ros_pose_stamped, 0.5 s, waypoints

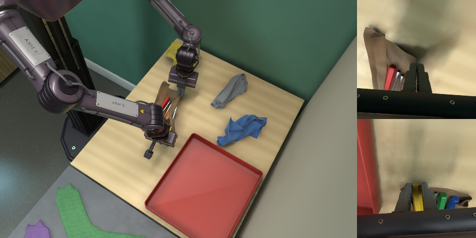R 497 -87 827, 0 21 -98, -97 -22 -5, 17. L 433 136 841, 0 -14 -99, 95 30 -4, 2. Base. Camera 799 -510 1957, -24 42 -88, 85 53 2
right_pose: {position: {x: 0.4966, y: -0.0873, z: 0.8268}, orientation: {x: -0.778, y: 0.620, z: 0.066, w: 0.082}}
right_gripper: {position: 0.0172}
left_pose: {position: {x: 0.4330, y: 0.1363, z: 0.8411}, orientation: {x: 0.588, y: 0.806, z: -0.057, w: 0.040}}
left_gripper: {position: 0.0023}
base: {forward: 0.0000, left: 0.0000, turn_left: 0.000}

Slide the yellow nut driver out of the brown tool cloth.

right_pose: {position: {x: 0.4992, y: -0.1004, z: 0.8284}, orientation: {x: -0.778, y: 0.620, z: 0.066, w: 0.083}}
right_gripper: {position: 0.0001}
left_pose: {position: {x: 0.4331, y: 0.1365, z: 0.8410}, orientation: {x: 0.588, y: 0.806, z: -0.057, w: 0.040}}
left_gripper: {position: 0.0000}
base: {forward: -0.0001, left: -0.0001, turn_left: 0.000}
